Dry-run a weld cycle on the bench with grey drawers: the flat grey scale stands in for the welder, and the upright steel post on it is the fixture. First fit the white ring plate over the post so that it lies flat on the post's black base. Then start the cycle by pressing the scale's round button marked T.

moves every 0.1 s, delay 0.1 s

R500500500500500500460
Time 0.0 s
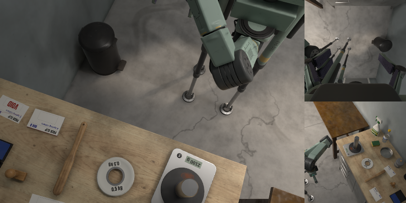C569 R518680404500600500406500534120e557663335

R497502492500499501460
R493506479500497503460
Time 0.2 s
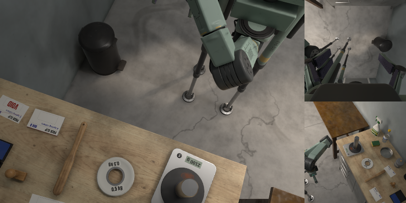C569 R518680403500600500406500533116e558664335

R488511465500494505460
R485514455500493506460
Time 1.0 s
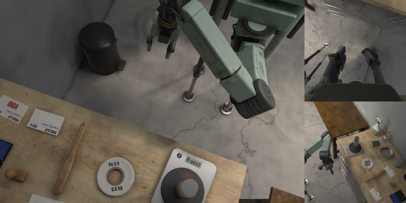C569 R505692365482598498402483513045e577678318

R483516450499492507460e529509491
R483515450499492507464
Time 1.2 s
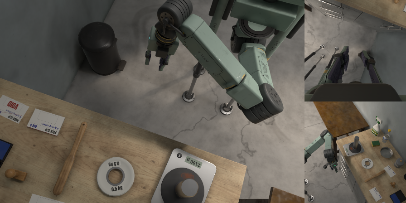C569 R502696354478597496403478507027e584680316

R483515451500492507500
R483516450499492507500
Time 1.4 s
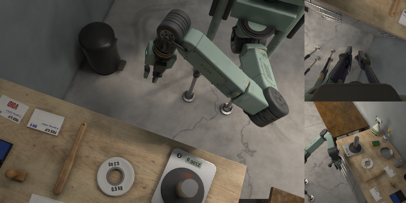C569 R498699344473596495404473501009e587684314

R483515450499492508500
R482516450499492508500
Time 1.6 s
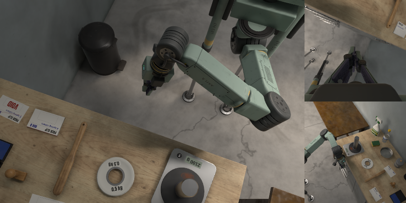C569 R495702333469595493405468496000e589688312

R483515451499492507500
R483516451499492507500
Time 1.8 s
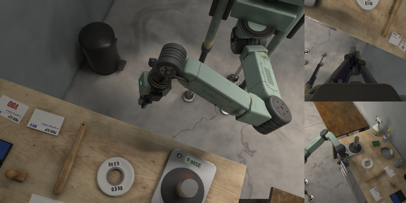C569 R492706322464593490407464491000e591691311

R483515452499492507500
R482516450499492508500
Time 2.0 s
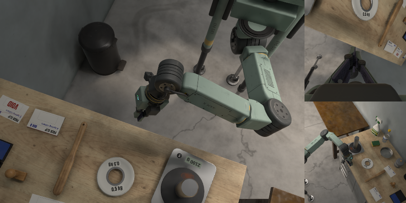C569 R488709312461591488410459486000e592695310

R483516451499492508500
R483516451499492507500e497519496
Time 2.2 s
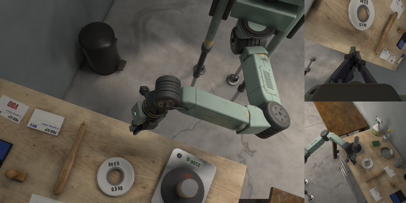C569 R485712301457589485413454481000e592698309

R483515451499492507500
R482516451499492507500
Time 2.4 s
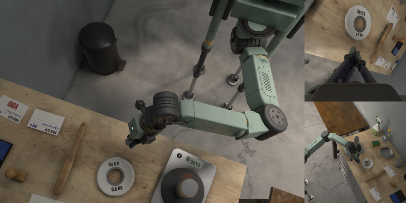C569 R481716291454587482417450476000e591702308

R483517452499492508500
R483520454499492508500
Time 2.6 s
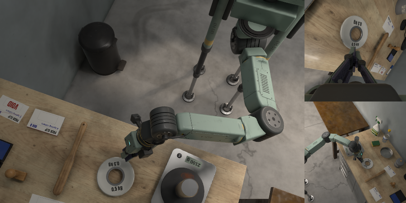C569 R478719280450584479421446471000e590705308

R484520460499493507500
R487517469499495505500
